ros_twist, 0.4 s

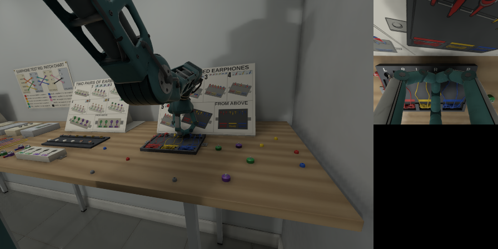R 313 451 18, 0 1 -100, 47 -88 -1, 0, tips 0 -7 136, 7 4 137, -6 4 137. Base. Camera 195 -172 255, 20 93 -30, 97 -24 -10

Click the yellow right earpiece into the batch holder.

twist: {linear: {x: 0.001, y: 0.001, z: -0.019}, angular: {x: 0.00, y: 0.00, z: 0.00}}
gripper: {position: 0.008}
thumb: {thumb_x: 0.000, thumb_y: 0.000, thumb_z: 0.000}
index: {index_x: 0.000, index_y: 0.000, index_z: 0.000}
middle: {middle_x: 0.000, middle_y: 0.000, middle_z: 0.000}
cmd_vel: {linear: {x: 0.000, y: 0.000}, angular: {z: 0.000}}
